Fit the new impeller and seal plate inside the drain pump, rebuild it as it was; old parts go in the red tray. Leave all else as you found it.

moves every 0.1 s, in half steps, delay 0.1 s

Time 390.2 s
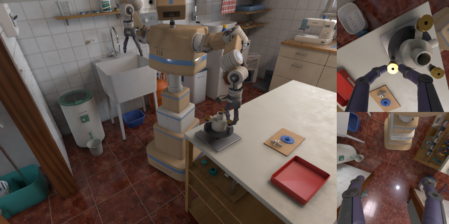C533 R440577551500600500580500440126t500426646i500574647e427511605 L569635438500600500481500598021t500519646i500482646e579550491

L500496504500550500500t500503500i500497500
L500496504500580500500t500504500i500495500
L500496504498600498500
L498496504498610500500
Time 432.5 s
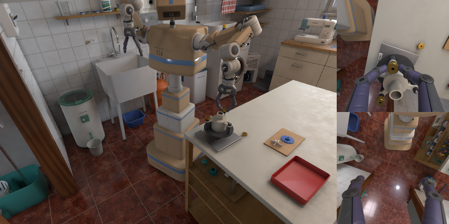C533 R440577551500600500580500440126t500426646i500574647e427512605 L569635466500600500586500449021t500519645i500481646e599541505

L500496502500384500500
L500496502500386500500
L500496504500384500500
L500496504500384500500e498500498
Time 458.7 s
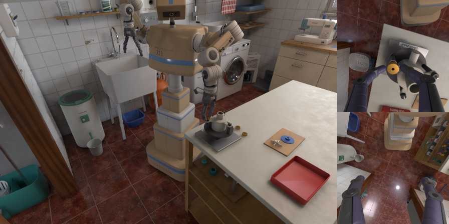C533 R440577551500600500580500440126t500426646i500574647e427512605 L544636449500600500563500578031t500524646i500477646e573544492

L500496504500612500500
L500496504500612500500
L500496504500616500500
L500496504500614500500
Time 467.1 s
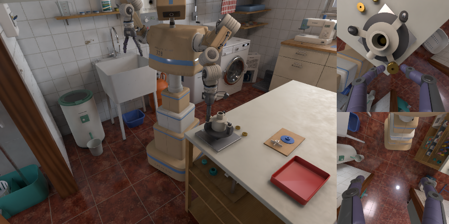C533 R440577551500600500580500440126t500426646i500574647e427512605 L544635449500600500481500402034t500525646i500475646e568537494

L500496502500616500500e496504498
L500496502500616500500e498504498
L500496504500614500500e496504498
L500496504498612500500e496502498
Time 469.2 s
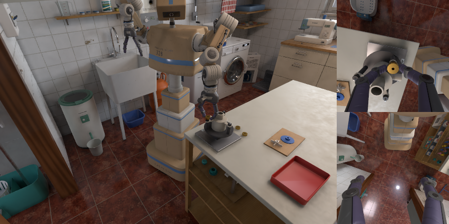C533 R440577551500600500580500440126t500426646i500574647e427512605 L544635449500600500424500565024t500521646i500480647e566535495

L500496504500398500500t500485494i500519492
L500496504500388500500i500518493
L500496504500386500500i500518493e513524489
L500494504500384500500
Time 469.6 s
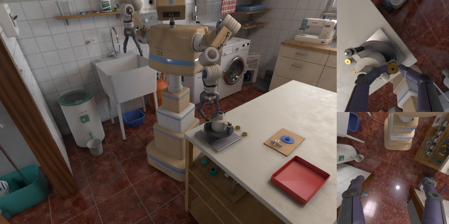C533 R440577551500600500580500440126t500426646i500574647e427512605 L544635449500600500400500496021t500519645i500481646e569538494

L500494504500384500500
L498496504500386500500
L498496504500384500500
L498494504500384500500
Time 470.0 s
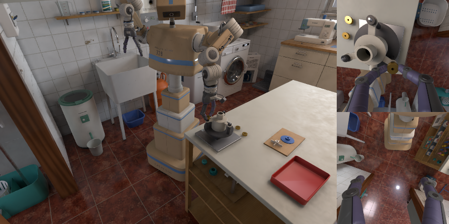C533 R440577551500600500580500440126t500426646i500574647e427512605 L544635449500600500428500430021t500519645i500481646e572542493

L498494504500386500500
L498496504500384500500e506524492
L500496504500384500500
L500494504500384500500e498510496
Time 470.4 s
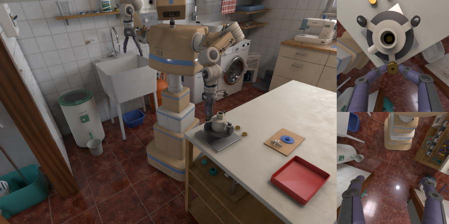C533 R440577551500600500580500440126t500426646i500574647e427511605 L544635449500600500516500401021t500519645i500481646e574545492

L498494504500384500500e492498500
L498494504500384500500
L498494502500384500500e492500498
L498496502500386500500
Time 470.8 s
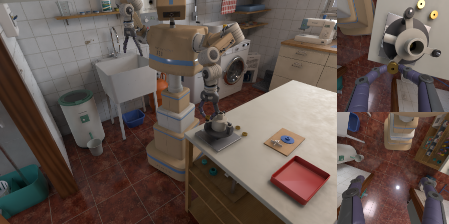C533 R440577551500600500580500440126t500426646i500574647e427512605 L544635449500600500585500447021t500519645i500481646e574546492

L498494504498388500500e494500498
L500494502498386500500e494496500
L500494502500384500500
L500494502500384502500e494500498
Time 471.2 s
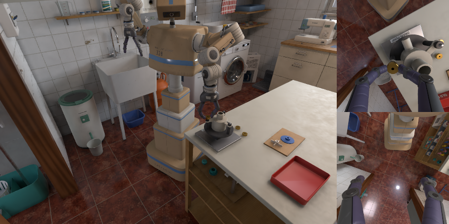C533 R440577551500600500580500440126t500426646i500574647e427512605 L544635449500600500596500527021t500519646i500481646e574546492

L500496502500384502500
L500494504500386500500e494500498
L500494502500390500500
L500496502500406500500e494496500
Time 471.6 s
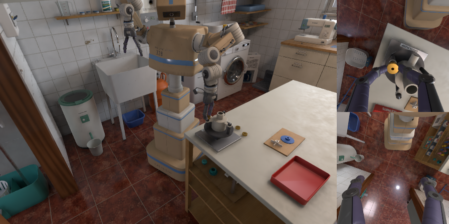C533 R440577551500600500580500440126t500426646i500574647e427512605 L544635449500600500543500590021t500519646i500481646e574546492

L500496504500434500500
L500494504498464500500
hold
hold
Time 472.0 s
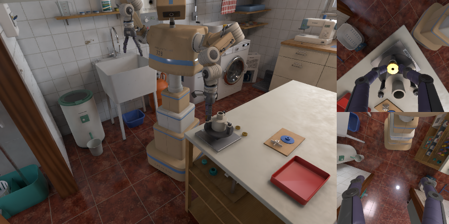C533 R440577551500600500580500440126t500426646i500574647e427512605 L544635449500600500503500600021t500519645i500481646e575546492

hold
Lt500490497i500514495
L500496502500504500500t500497499i500505499
L500496502500524500500t500501500i500499500
L500496504500550498500t500503500i500497500
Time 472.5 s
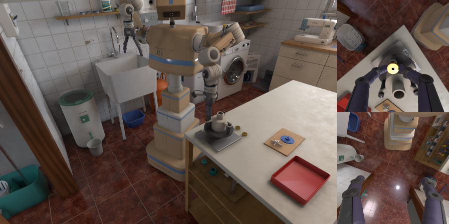C533 R440577551500600500580500440126t500426646i500574647e427512605 L544635449499600500506500600022t500520646i500481646e575546492

L498496504500578498500t500504500i500496500
L500496504500602500500
L500496504500612500500i500497500
L500496504500616500500
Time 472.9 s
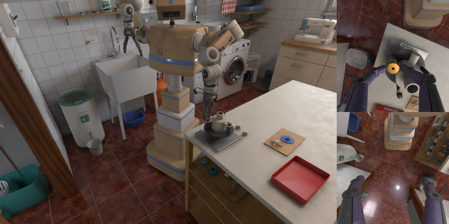C533 R440577551500600500580500440126t500426646i500574647e427512605 L544635449500600500563500578030t500524646i500478646e573543492

L500496504500616500500i500498500
L500496504500612500500t500501500
L500496504500616500500
L498496504500616500500
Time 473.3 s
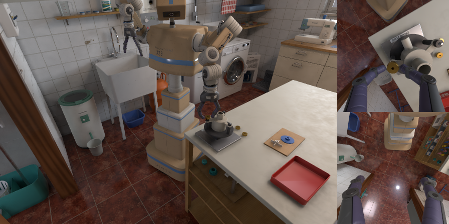C533 R440577551500600500580500440126t500426646i500574647e427512605 L544635449500600500600500504033t500525646i500476646e571540494

L500496502498614500500
L500496504498612500500e492498500
L500496504500614500500e498506496
L500496504500614500500e498508496
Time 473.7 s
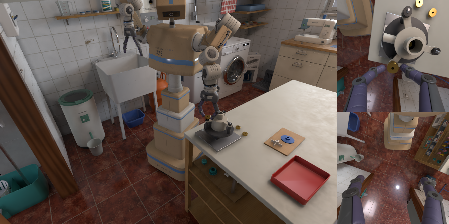C533 R440577551500600500580500440126t500426646i500574647e427512605 L544635449500600500569500428033t500525646i500475646e568537495

L500496504498614500500e494502498
L498496504498614500500e494502498
L498496502500614500500e494504496
L500498502500614498500e494504496
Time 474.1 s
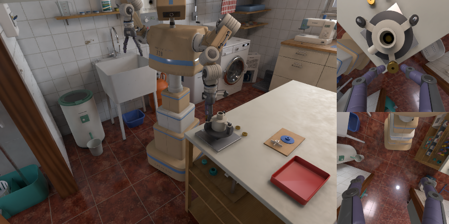C533 R440577551500600500580500440126t500426646i500574647e427512605 L544635449499600500502500400033t500525646i500475646e569537495

L500498504498614500500e494502498
L500496504498616500500e496502498
L500496504500616500500e496504498
L500496504500616500500e496504496
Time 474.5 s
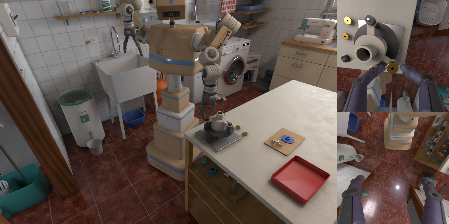C533 R440577551500600500580500440126t500426646i500574647e427512605 L544635449500600500420500440033t500525646i500475646e569537495

L500496504500616500500e496504498
L500496504498612500500e496502498
L500496502498614500500e496504498
L500496502500610500500e494502498
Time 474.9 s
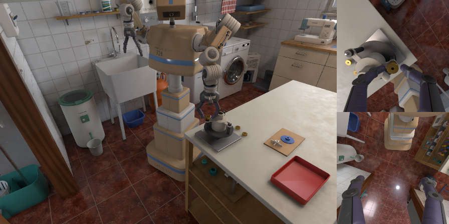C533 R440577551500600500580500440126t500426646i500574647e427512605 L544635449500600500401500510033t500525646i500475646e569537495

L500496504500594500500
L500496504500566500500
L500496504500536500500
hold
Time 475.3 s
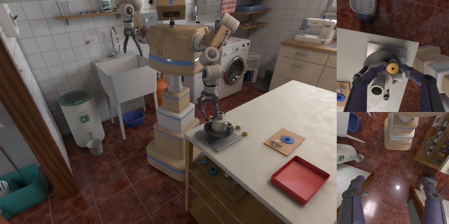C533 R440577551500600500580500440126t500426646i500574647e427512605 L544635449500600500428500569033t500525646i500475646e567536495

hold
L500496504498500500500t500495500i500505500
hold
Lt500495500
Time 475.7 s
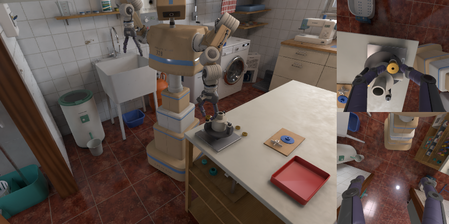C533 R440577551500600500580500440126t500426646i500574647e427512605 L544635449500600500432500573032t500524646i500476646e567535495

L498498502500496500500t500495500i500505500
L498498502500474500500t500499500i500502500
L500496502500448500500t500496499i500507498
L500496502500418500500t500491496i500514494
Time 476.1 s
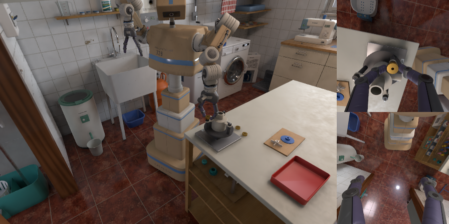C533 R440577551500600500580500440126t500426646i500574647e427512605 L544635449500600500423500564024t500520646i500480647e567536495

L500496504500394500500t500486494i500520492
L500496504500382500500i500518493e513524489
L500496504500382500500t500487495i500519493
L500494504500382500500
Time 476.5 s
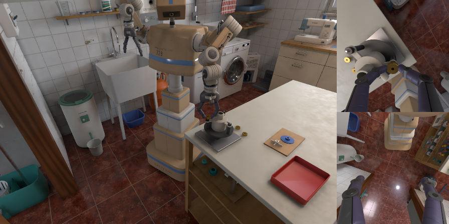C533 R440577551500600500580500440126t500426646i500574647e427512605 L544635449500600500400500503021t500519645i500481646e570539494

L498494504500378500500
L498494504500380500500
L498494504500380500500
L498494504500382500500e504524492
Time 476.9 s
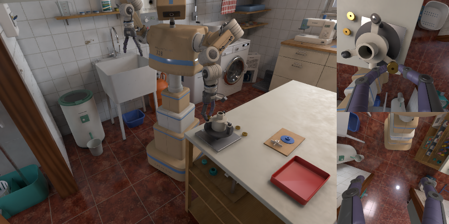C533 R440577551500600500580500440126t500426646i500574647e427511605 L544635449500600500442500418021t500519646i500481646e573543493

L498494504500380500500
L500494502500382500500e498510496
L498494502500380500500
L498494504500380500500e494502498
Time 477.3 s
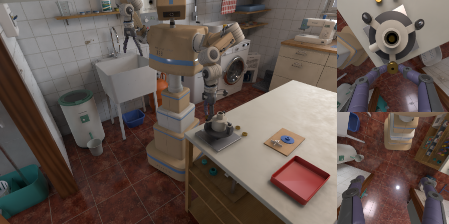C533 R440577551500600500580500440126t500426646i500574647e427512605 L544635449500600500526500404021t500519646i500481646e574546492

L498494504498382500500e494496500
L498494502500382500500
L498494502500380500500e494498500
L500494504500382500500
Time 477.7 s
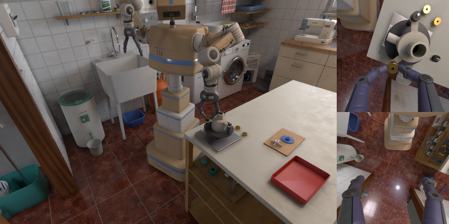C533 R440577551500600500580500440126t500426646i500574647e427511605 L544635449500600500586500449021t500519646i500481646e574546492

L500494504500382500500e496500500
L500498504500378500500e494502498
L500496502500384500500
L500496504500404500500e494500498
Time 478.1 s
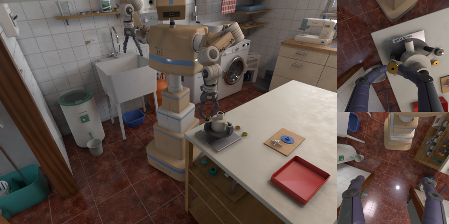C533 R440577551500600500580500440126t500426646i500574647e427512605 L544635449500600500590500543021t500519646i500482646e574546492

L500496504498430500500
L498492504498462500500
L500488504
L500482504
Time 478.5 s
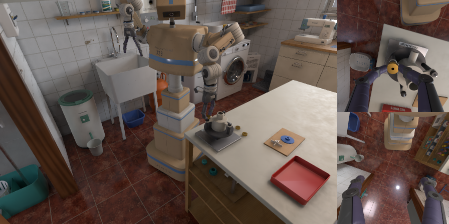C533 R440577551500600500580500440126t500426646i500574647e427512605 L544634449500600500563500577021t500519646i500482646e574546492

L500480504
L500478504
L500478504
L500484504
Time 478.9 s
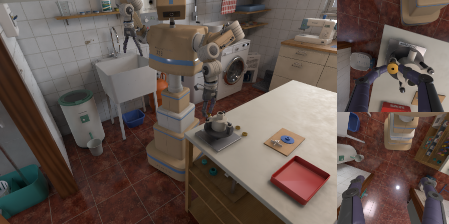C533 R440577551500600500580500440126t500426646i500574647e427512605 L544631449500600499563500577021t500519646i500482646e575544492

hold
hold
hold
L513502517500506500500e512494505
L528508537500512500500e535490514
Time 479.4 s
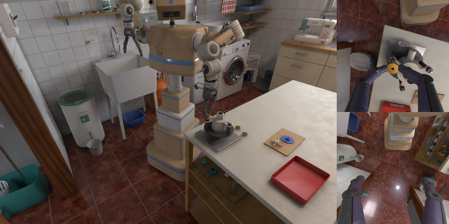C533 R440577551500600500580500440126t500426646i500574647e427512605 L544629449500600500564500577021t500519646i500482646e574543493

L547514560500522500500
L562520577500532500500
L570524587500542500500
L572526586502548500500e590526542
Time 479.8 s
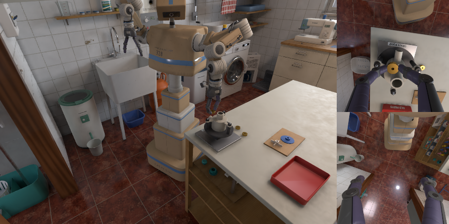C533 R440577551500600500580500440126t500426646i500574647e427512605 L553633460500600499575501566021t500519646i500482646e589543498

L570536587502552498500e582526546
L566546583500552498500e568526547
L560562577500550498500e556528541
L551574565502548498500e537524528
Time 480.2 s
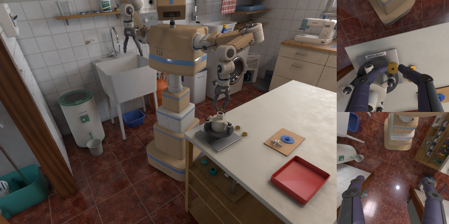C533 R440577551500600500580500440126t500426646i500574647e427512605 L567640475500600499592501539021t500519646i500482646e608550508

L540586548502542498500e518530509
L528592535502536498500e510548495
L515576519500524498500e510552494
L506550510500514500500e508546498
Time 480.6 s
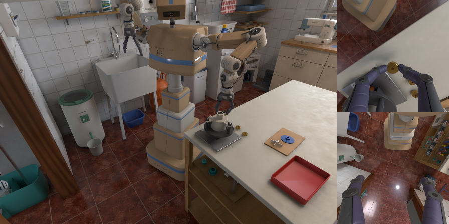C533 R440577551500600500580500440126t500426646i500574647e427512604 L576660488500600500600500503021t500519646i500482646e613558511

L502530506e506534500
L500518504
L500506502
hold
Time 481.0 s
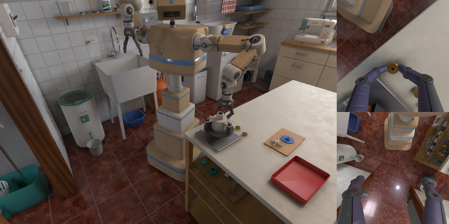C533 R440577551500600500580500440126t500426646i500574647e427512605 L577669489500600500600500496021t500519646i500482646e614565510

hold
Lt500490497i500514495
L500498502498500500500t500497499i500505499
Lt500501500i500499500
L500496502t500503500i500497500
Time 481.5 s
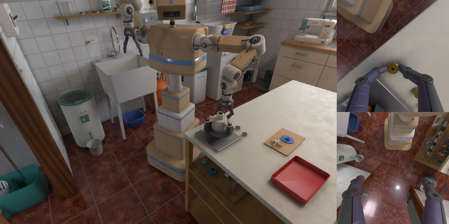C533 R440577551500600500580500440126t500426646i500574647e427512604 L577669489500600500600500496021t500519646i500482646e614565510

L500478502t500505500i500495500
L500454502500502500500t500507500i500493500
L496422500500512500500t500505500
L490398495500524500500
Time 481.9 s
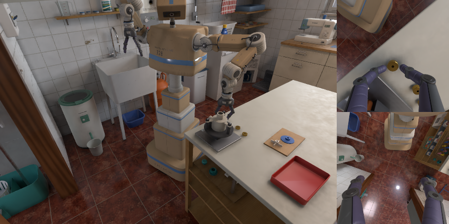C533 R440577551500600500580500440126t500426646i500574647e427512604 L577665488500600499600500496032t500525646i500476646e614561511

L481388481500532500500i500499500
L472390467500538500500e478444503
L460404452502542498500e459450482
L449418441502544498500e438448469
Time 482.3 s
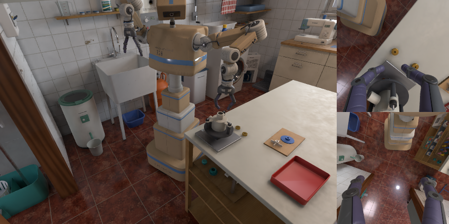C533 R440577551500600500580500440126t500426646i500574647e427512604 L574646485500600499597500478037t500527646i500473646e611546513

L438434429502544500500e418446462
L430448421500544502500e404450459
L424462418500544502500
L426474418498542502500
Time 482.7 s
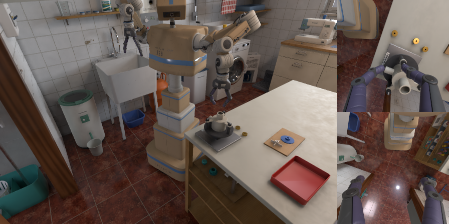C533 R440577551500600500580500440126t500426646i500574647e427512604 L561629469501600500583500445038t500527646i500473646e594534506

L434492425498534502500
L443506435498526500500
L464520456498518500500
L483528477496512502500
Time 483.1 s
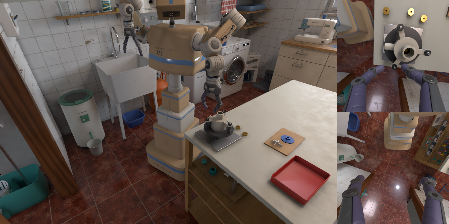C533 R440577551500600500580500440126t500426646i500574647e427512605 L546627453501600501566500425038t500527646i500473646e573533498

L498518494496506502500
hold
L500496504
hold
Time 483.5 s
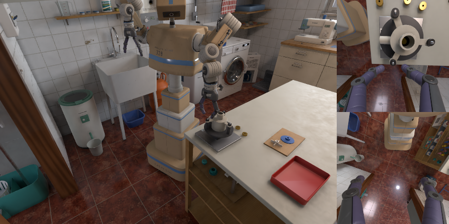C533 R440577551500600500580500440126t500426646i500574647e427511605 L544632449500600500561500421038t500527646i500473646e570536495

L500498502t500495500i500505500
L502510502
L502522502t500499500i500501500
L500524502t500496499i500507498
